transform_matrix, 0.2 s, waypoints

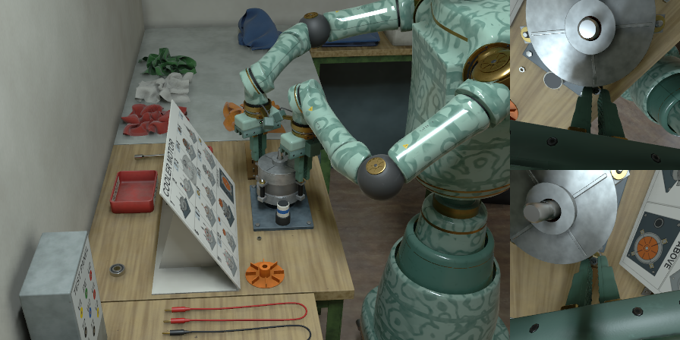R 540 -35 118, -1 1 -100, 89 46 -1, 9. L 438 74 118, 1 -1 -100, -89 -45 -1, 9. Base. Camera 635 1354 946, -5 -84 -53, -100 7 -1
right matrix: -0.461 0.888 -0.011 0.540 0.888 0.461 0.008 -0.035 0.012 -0.006 -1.000 0.118; gripper: 0.009
left matrix: 0.454 -0.891 0.013 0.438 -0.891 -0.454 -0.007 0.074 0.012 -0.009 -1.000 0.118; gripper: 0.009
base: 0.000 0.000 0.000

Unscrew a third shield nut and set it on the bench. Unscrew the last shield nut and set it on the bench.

right matrix: -0.817 0.577 -0.009 0.542 0.577 0.817 0.004 -0.033 0.010 -0.002 -1.000 0.117; gripper: 0.007
left matrix: 0.815 -0.580 0.006 0.436 -0.580 -0.815 -0.005 0.072 0.008 0.001 -1.000 0.118; gripper: 0.007
base: -0.001 0.000 -0.001
